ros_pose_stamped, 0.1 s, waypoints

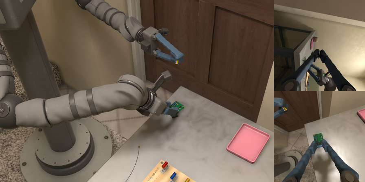R 633 -314 30, 40 47 -79, 76 -65 0, 19. L 650 -123 86, 77 -63 0, 0 0 100, 1. Camera 696 -1066 917, -15 67 -72, 99 14 -7
right_pose: {position: {x: 0.6326, y: -0.3143, z: 0.0299}, orientation: {x: -0.858, y: -0.396, z: -0.298, w: 0.136}}
right_gripper: {position: 0.0186}
left_pose: {position: {x: 0.6498, y: -0.1231, z: 0.0858}, orientation: {x: 0.640, y: 0.304, z: 0.302, w: 0.638}}
left_gripper: {position: 0.0008}

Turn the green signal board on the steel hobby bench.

right_pose: {position: {x: 0.6330, y: -0.3066, z: 0.0476}, orientation: {x: -0.888, y: -0.324, z: -0.306, w: 0.112}}
right_gripper: {position: 0.0000}
left_pose: {position: {x: 0.6507, y: -0.1233, z: 0.0848}, orientation: {x: 0.642, y: 0.300, z: 0.298, w: 0.640}}
left_gripper: {position: 0.0000}
